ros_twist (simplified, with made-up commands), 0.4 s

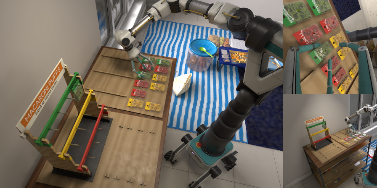R 259 -570 68, -40 42 -82, 34 89 29, 75, tips 0 -44 199, 38 22 200, -38 22 200. Base. Camera 844 189 1020, -37 -50 -79, -83 55 4

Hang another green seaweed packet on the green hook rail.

twist: {linear: {x: 0.000, y: 0.003, z: -0.010}, angular: {x: 0.00, y: 0.00, z: 0.00}}
gripper: {position: 0.075}
thumb: {thumb_x: 0.000, thumb_y: 0.000, thumb_z: 0.000}
index: {index_x: 0.000, index_y: 0.000, index_z: 0.000}
middle: {middle_x: 0.000, middle_y: 0.000, middle_z: 0.000}
cmd_vel: {linear: {x: 0.000, y: 0.000}, angular: {z: 0.000}}
